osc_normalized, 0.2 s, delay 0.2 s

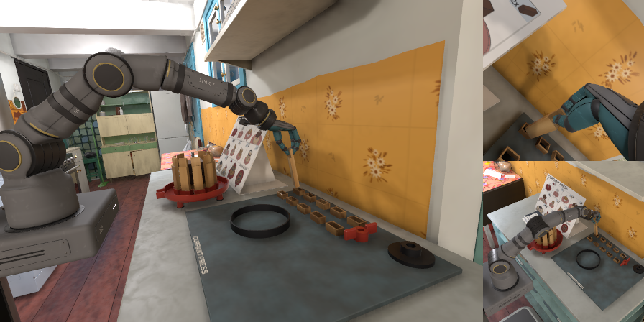R 711 -11 154, 23 0 -97, 97 0 23, 1, tips 14 32 104, 14 47 104, 3 46 104. Base. Camera 357 -641 282, 29 93 -20, 95 -31 -8

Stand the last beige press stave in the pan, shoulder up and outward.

[0.000, 0.000, 0.000, 0.000, 0.000, 0.000, 1.00, 0.000, 0.000, 0.000, 0.000, 0.000, 0.000, 0.000, 0.000, 0.000, 0.000, 0.000, 0.000]
